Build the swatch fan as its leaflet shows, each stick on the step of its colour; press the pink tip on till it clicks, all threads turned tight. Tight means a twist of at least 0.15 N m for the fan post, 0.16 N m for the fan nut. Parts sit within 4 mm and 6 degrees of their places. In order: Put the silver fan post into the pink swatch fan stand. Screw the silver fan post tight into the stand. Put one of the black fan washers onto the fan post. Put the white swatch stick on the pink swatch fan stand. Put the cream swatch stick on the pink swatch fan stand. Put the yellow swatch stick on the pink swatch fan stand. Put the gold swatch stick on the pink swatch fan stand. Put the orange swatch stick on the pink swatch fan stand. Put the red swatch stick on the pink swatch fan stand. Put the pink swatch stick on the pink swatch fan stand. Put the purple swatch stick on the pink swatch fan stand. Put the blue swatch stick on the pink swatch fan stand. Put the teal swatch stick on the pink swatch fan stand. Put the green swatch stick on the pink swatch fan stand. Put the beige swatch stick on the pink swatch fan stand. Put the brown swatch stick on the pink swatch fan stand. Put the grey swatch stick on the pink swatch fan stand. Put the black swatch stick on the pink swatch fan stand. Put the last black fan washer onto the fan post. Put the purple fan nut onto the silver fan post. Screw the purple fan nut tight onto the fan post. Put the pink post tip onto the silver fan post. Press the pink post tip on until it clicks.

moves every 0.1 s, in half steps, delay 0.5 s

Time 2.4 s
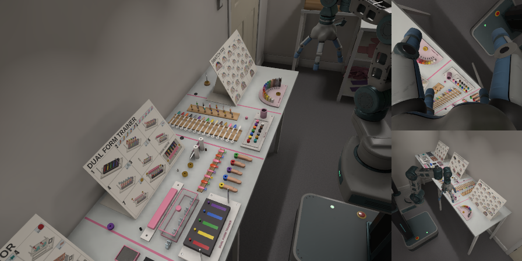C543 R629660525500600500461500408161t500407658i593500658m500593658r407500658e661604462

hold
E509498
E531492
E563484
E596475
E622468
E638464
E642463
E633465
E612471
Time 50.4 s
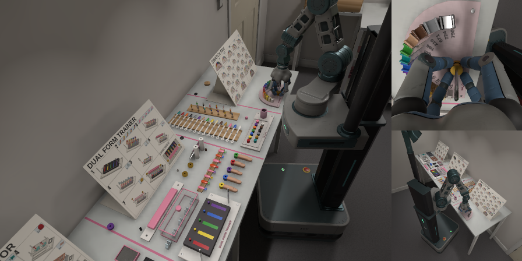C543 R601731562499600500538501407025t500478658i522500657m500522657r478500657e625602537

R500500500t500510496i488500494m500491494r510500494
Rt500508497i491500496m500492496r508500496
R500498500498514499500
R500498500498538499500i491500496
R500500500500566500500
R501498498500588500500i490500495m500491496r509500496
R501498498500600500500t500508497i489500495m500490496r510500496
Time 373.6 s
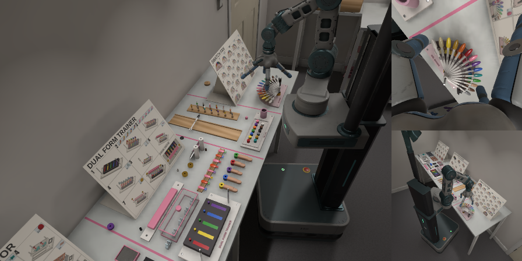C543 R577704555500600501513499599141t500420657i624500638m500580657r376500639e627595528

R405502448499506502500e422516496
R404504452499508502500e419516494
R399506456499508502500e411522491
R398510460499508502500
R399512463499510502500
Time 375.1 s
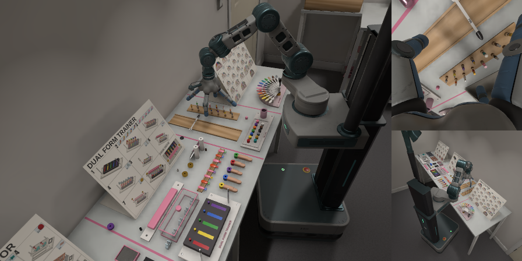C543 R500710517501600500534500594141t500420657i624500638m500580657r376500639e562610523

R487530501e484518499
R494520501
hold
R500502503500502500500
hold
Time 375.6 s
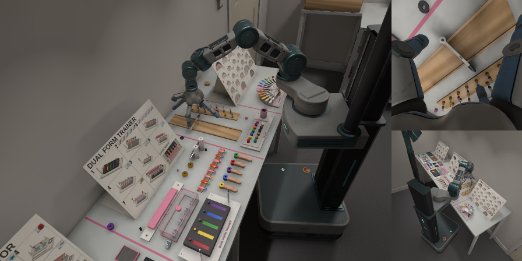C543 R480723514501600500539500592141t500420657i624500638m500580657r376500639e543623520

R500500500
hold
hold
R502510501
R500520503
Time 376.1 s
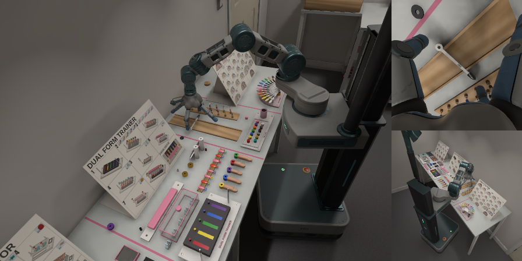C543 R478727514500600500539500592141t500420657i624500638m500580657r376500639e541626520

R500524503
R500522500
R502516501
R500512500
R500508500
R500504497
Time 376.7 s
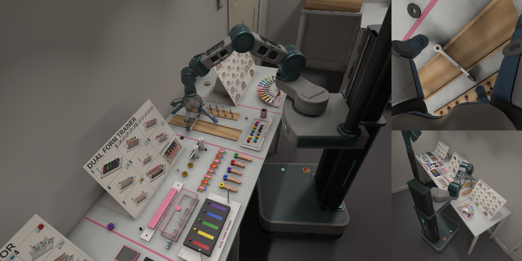C543 R478730514500600500539500592141t500420657i624500638m500580657r376500639e540627520

R498502496
R497502493
R497504493
hold
R498502496
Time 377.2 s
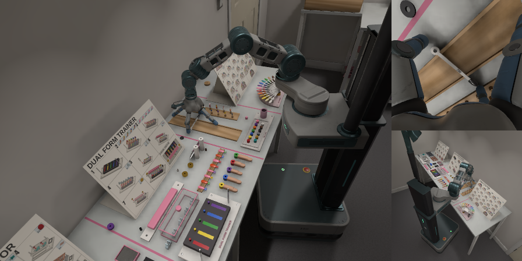C543 R478734514500600500539500592141t500420657i624500638m500580657r376500639e539629520

hold
R500500497500498500500
hold
R500500503
R501500506
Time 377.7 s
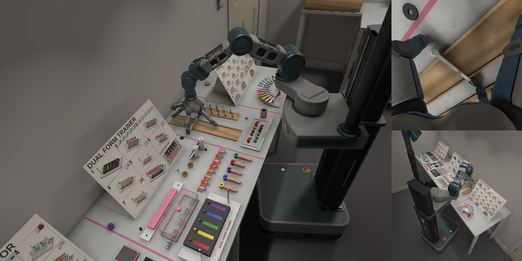C543 R478735513500600500539500592141t500420657i624500638m500580657r376500639e538630519

hold
R502500501
hold
hold
hold
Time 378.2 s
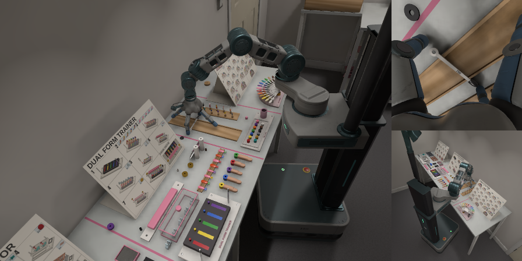C543 R478735513500600500539500592141t500420657i624500638m500580657r376500639e538630519

Rt500505500m500495500
hold
R503500500t500505500m500495500
Rt500502500m500498500
R500500500i499500501m500498500r501500501
Rt500502500
Ri498500502
Rr501500501
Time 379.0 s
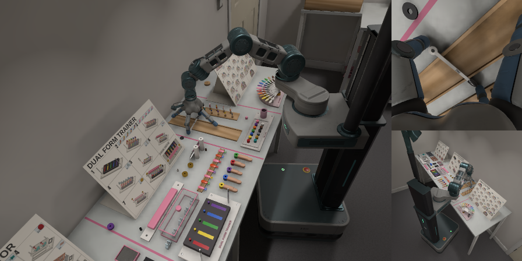C543 R478735513500600500539500592134t500424657i624500638m500577657r376500639e538630519

hold
hold
hold
hold
R500492500
R500482500
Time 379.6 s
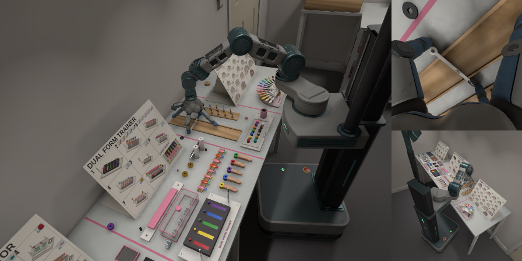C543 R478735513500600500539500592132t500425657i622500640m500576657r378500640e538630519

R504462498
R512438496500498500500
R534424497500496500500
R562424499501492498500e570446508
R581434506501492498500
R595448515500492500500
R600460521498492499500
R604468529500494497500
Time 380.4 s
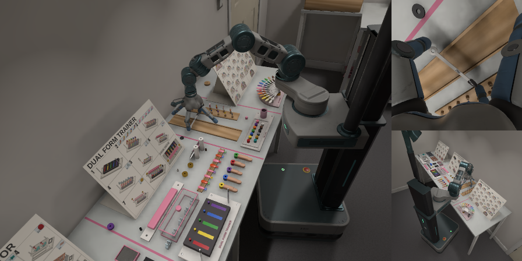C543 R479727513500600500538500592132t500425657i622500640m500576657r378500640e541625519

R605476532500494497500
R605480535500494497500
R604482539500494497500
R604484539
R603488541501496498500
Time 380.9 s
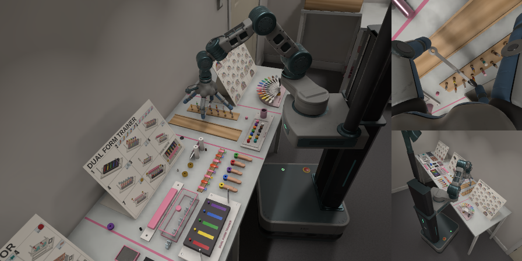C543 R500711516499600500531500595132t500425657i622500640m500576657r378500640e563610523

R604490544501496498500
R603492545500496497500
R600494548
R599496550
R597498553
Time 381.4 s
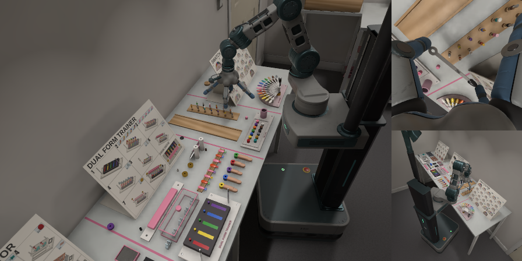C543 R528705525499600500527500596132t500425657i622500640m500576657r378500640e589600528

R595500557
R594502561
R592504564500504500500
R588504566
R587506568501504498500
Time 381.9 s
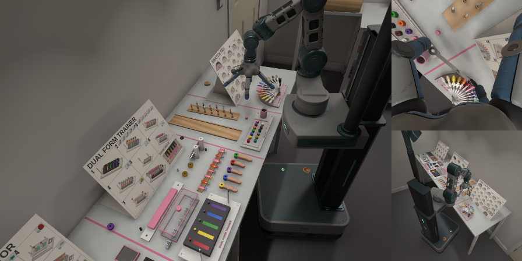C543 R555703538499600500524500597132t500425657i622500640m500576657r378500640e614595530

R584508569501506498500
R579508565501506498500
R571508559501506498500
R558506550e512506514
R545506541501504498500
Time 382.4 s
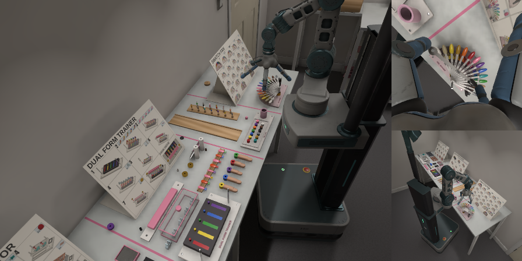C543 R582704557499600500526501597132t500425657i622500640m500576657r378500640e632595526

R534504529
R519502521
R511500512
hold
hold
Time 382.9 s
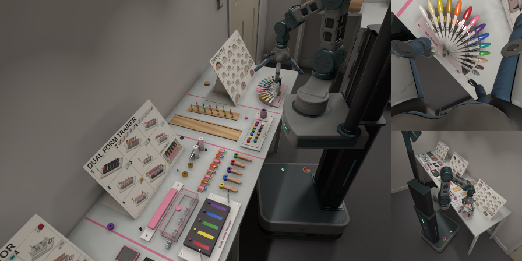C543 R600706571500600499530501596132t500425657i622500640m500576657r378500640e635595528

R498502499500502500500
hold
hold
hold
R498506499
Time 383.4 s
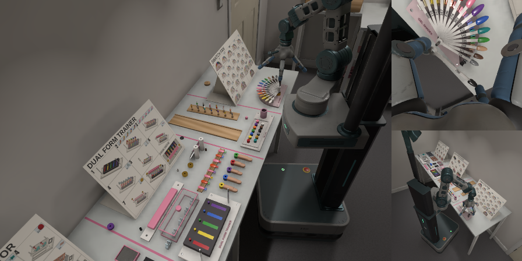C543 R605706576500600500531500595132t500425657i622500640m500576657r378500640e636596529

R498514499500498500500
R498520499
R500524497500498500500
R500524497
R500522500
R500516500
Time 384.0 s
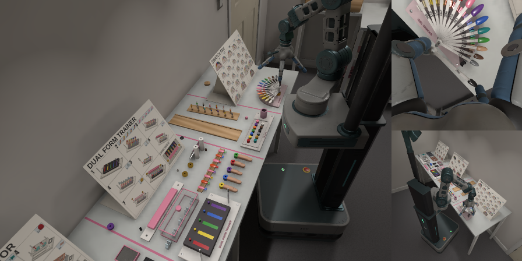C543 R605707576500600500532500595132t500425657i622500640m500576657r378500640e636596530

R500512500
R500508500
R500506500
hold
hold
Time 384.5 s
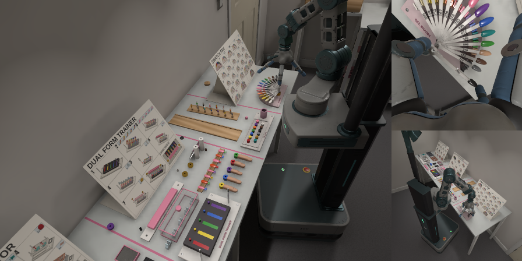C543 R605713576500600500530500595132t500425657i622500640m500576657r378500640e633597534

hold
R500508500
R500516500
R500520500
R500520500
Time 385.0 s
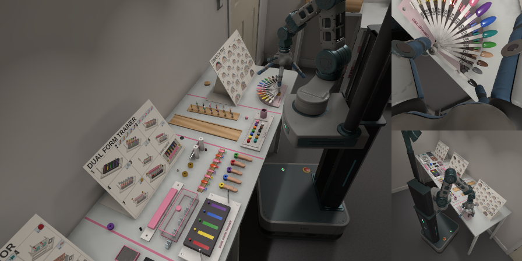C543 R605715576500600500530500595132t500425657i622500640m500576657r378500640e632597535

R500516500
R499510502
R500504500
hold
hold
hold
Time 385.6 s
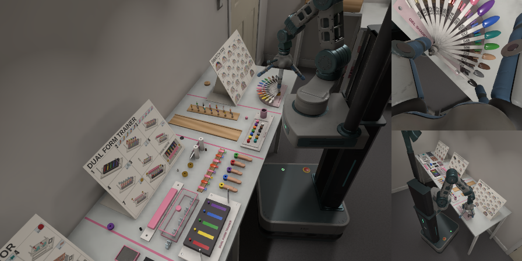C543 R605719576500600500530500595132t500425657i622500640m500576657r378500640e630598538

Rt500501500m500499500
Rt500499500m500500499
Rt500498500m500502500
Rt500495500m500504500
Rt500495500m500505501
Ri501500499m500503500r499500499
hold
Ri502500498m500499500r498500498
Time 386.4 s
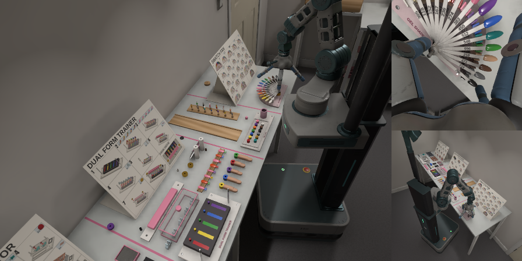C543 R605720576500600500530500595133t500424657i622500640m500577657r378500640e630599539

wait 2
R500488500t500513500m500487500
R500474500
R498456499t500513500m500487500
R495448497500498500500t500512500m500487500
R478456487500492500500t500499500m500487500
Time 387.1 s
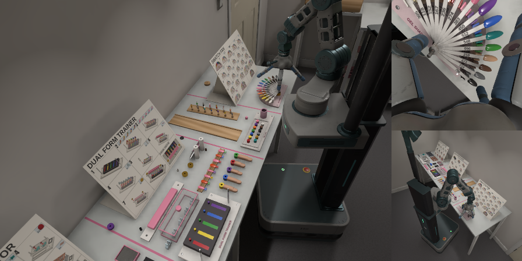C543 R605720576500600500530500595142t500420657i624500639m500580657r376500638e630599539

R457470475500484500500t500496500m500487500
R434482461500476500500m500488500
R418488450498470499500m500488500
R409490446498466499500m500488500
R404492445500464500500m500488500
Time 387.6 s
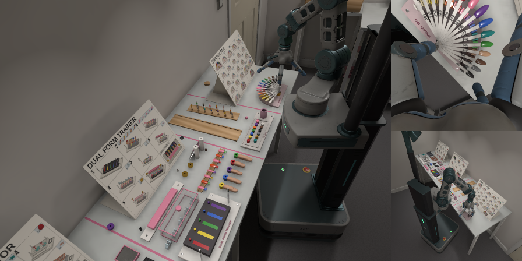C543 R604711575500600500529500596108t500437657i624500638m500564657r376500638e633596533

R404494442500464500500m500488500
R405496441500464500500m500488500
R404496442499464502500m500488500
R405496443499466502500m500488500
R405496443499466502500t500503500m500500499e438510505
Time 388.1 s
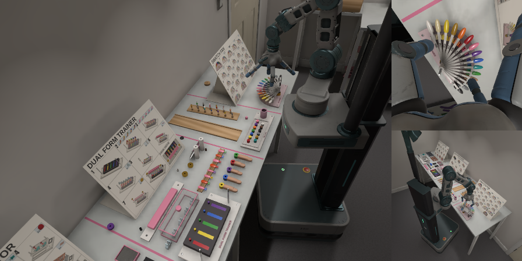C543 R584706563500600500504500600096t500431657i624500638m500546657r376500638e629595530

R404496442500464500500t500505500i499500501m500502499r501500501e433514497
R404496442500464500500t500511500i500500499m500497500r500500499
R406498442499464502500t500513500m500497501
R405500443499464502500t500512500i501500499r499500499
R405498443499464502500t500512500m500497500
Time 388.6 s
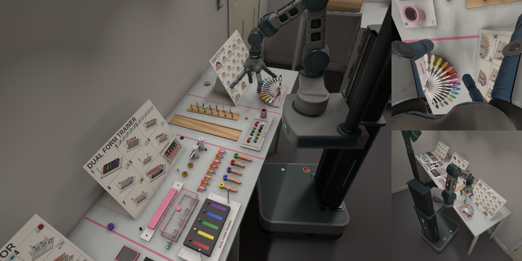C543 R559705548500600500471500596079t500431657i624500638m500529657r376500638e615596531

R405498443499466502500t500512500
R405500443500466500500t500512500
R405502443502466501500t500512500
R404504442500464503500t500512500
R404506442499464502500t500512500
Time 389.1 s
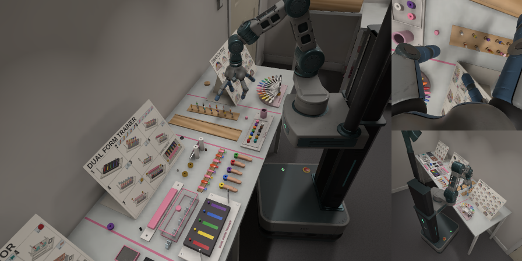C543 R533705532501600500441500581063t500446657i624500638m500528658r376500638e595599530

R405508443499464502500t500512500
R405510443499464502500t500499500i498500501m500498500r502500502
R407514445500464503500t500504500i499500500m500499500r501500500e419542465
R407520445502466501500t500501500i499500501m500499500r501500501e423550463
R409526446502466501500r502500501
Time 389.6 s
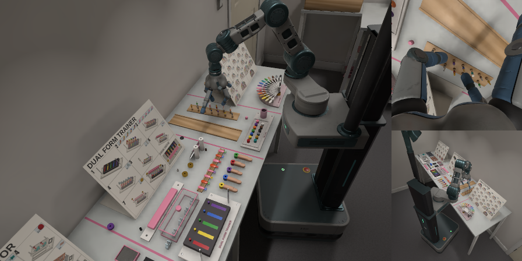C543 R505705515501600500416500554040t500467657i624500638m500526657r375500638e568606523

R412534448499466502500i501500500m500499500r499500500
R418540453499468502500t500502500m500501500
R433544460500472503500
R445544467500478503500m500501500
R462544478500486503500
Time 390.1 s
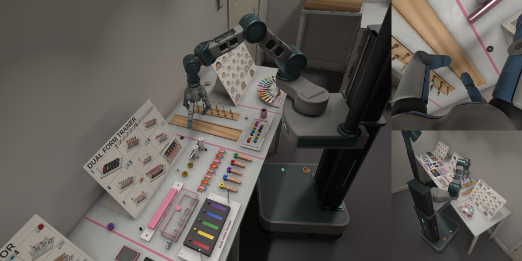C543 R483709501501600500404501527034t500473658i623500638m500525657r377500639e550616515

R475540487500490503500
R487530494
R494520498
R499510502500500500500
hold
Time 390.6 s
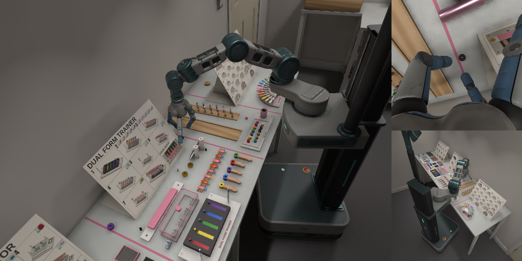C543 R463721489501600500400501501032t500475657i624500638m500526657r376500638e529631504

hold
R501510498
R503520500
R503530500
R500534500
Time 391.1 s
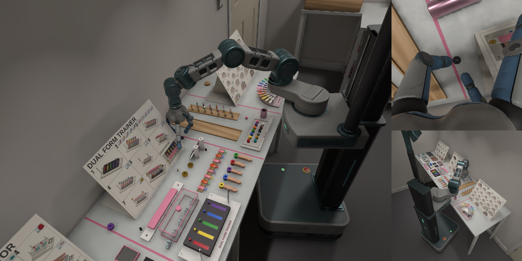C543 R461726488500600500400500498032t500475657i624500638m500526657r376500638e527634503

R500528500
R500516500
R502508501
hold
R500500500
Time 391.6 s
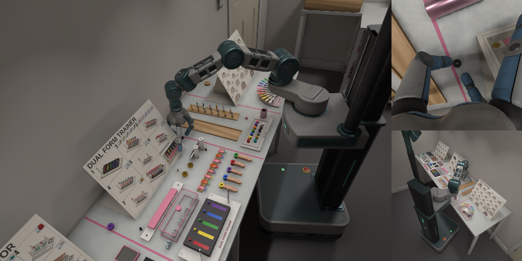C543 R462731488500600500400500498032t500475657i624500638m500526657r376500638e526636503

hold
Rt500505500m500495500
hold
Rt500505500
Rt500505500m500495500
Rt500505500m500495500
Rt500505500
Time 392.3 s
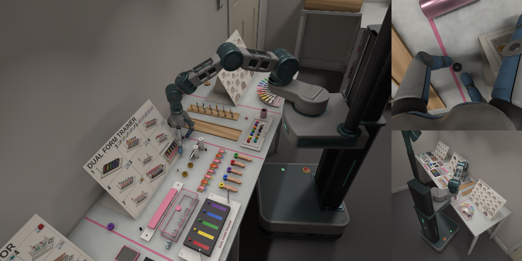C543 R462734488500600500400500498032t500475657i624500638m500526657r376500638e525638502

Rt500505500m500495500
Rt500505500m500495500
Rt500505500m500495500
Rt500505500m500495500
Rt500506500m500495500
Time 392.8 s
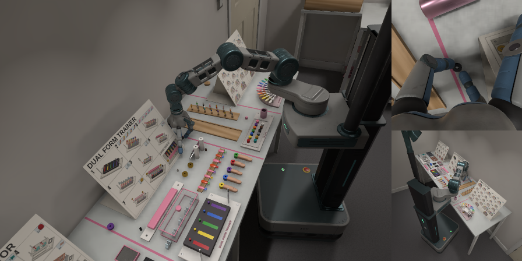C543 R462734488500600500400500498018t500482658i624500638m500519657r376500638e525638502

Rm500495500
Rt500501499m500499499
Rt500506496i499500501m500490495r501500501
Rt500512492i495500504m500482489r505500504
Rt500516490i493500506m500477485r507500506
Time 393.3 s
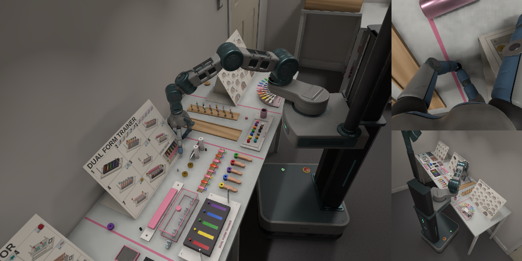C543 R462734488500600500400500498004t500489658i624500638m500513658r376500638e525638502

R500500500i493500506r507500506
R500492500i493500505r507500505
R500478500i493500505r507500505e509494504
R502452501t500515491i493500505r507500505
R508434503i493500505r507500505
R528426510500502500500i493500505r507500505
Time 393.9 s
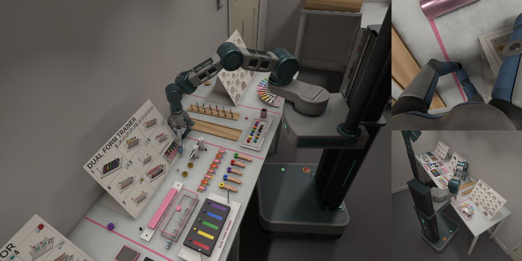C543 R462734488500600500400500498001t500491658i620500642m500511658r380500642e526638502

R551426518500504500500i493500504r507500504
R571432531498506499500
R584444534498506499500
R590454539i496500502r504500502
R595460539501504498500i496500502r505500502e588450535
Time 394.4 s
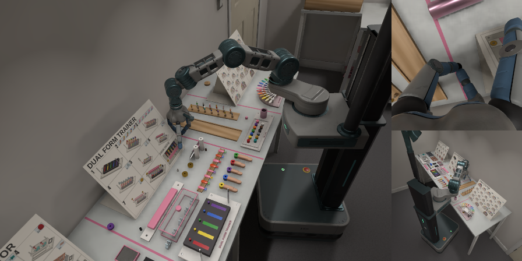C543 R462725488500600500400500498001t500492657i610500649m500511658r390500649e528633504

R595468542500506497500e587460536
R597474543i496500502r504500502
R595478545500504497500
R597482546501504498500
R599486547
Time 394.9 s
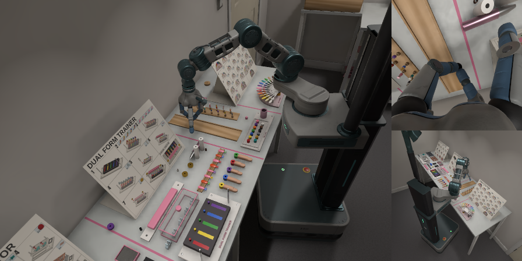C543 R481708496499600500400499503001t500492657i603500653m500511658r397500653e547616512

R598488549500502497500
R595490549500502497500
R595492552
R594494554
R593496555
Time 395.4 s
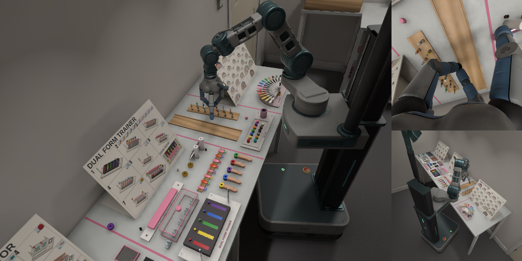C543 R509701509499600500400499507001t500492657i598500656m500511658r402500656e576603522

R592498557
R591498559
R591500559
R591500559
R588502559501498498500
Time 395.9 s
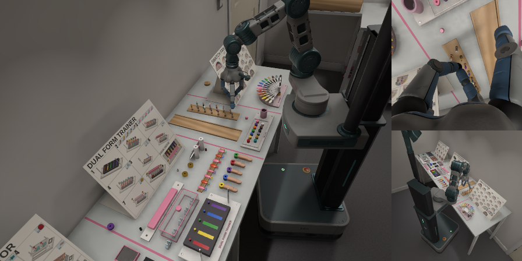C543 R532699522499600500400499508001t500492657i598500656m500511658r403500656e595598527

R588504559501496498500
R591504559501496498500
R592504557500496500500
R593504553500496500500
R590506549501494498500
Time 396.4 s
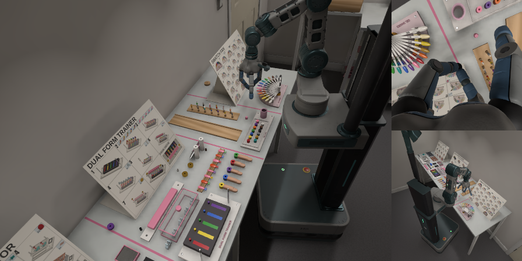C543 R557698538500600500400500508001t500492657i598500656m500511658r403500656e618595529

R583506541501494498500
R573508532501494498500
R559510524
R545512517501496498500
R528512510
